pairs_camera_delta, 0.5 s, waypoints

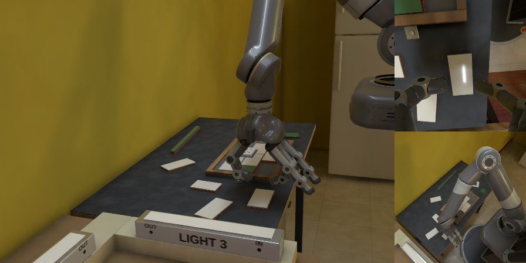R 156 123 1012, 6 96 28, 88 8 -47, 45, tips 0 -35 158, 30 125 157, 0 33 160, -30 124 157. Base. Camera 462, -5 -96 -29

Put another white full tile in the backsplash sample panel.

position x=+0 y=+9 z=-8 rotation rx=-0.2 ry=-7.3 rz=-2.1 grip=+1 thumb thumb_x=+0 thumb_y=+0 thumb_z=+0 index index_x=+0 index_y=+0 index_z=+0 middle middle_x=+0 middle_y=+0 middle_z=+0 ring ring_x=+0 ring_y=+0 ring_z=+0 | base forward=+0 left=+0 turn_left=+0.0
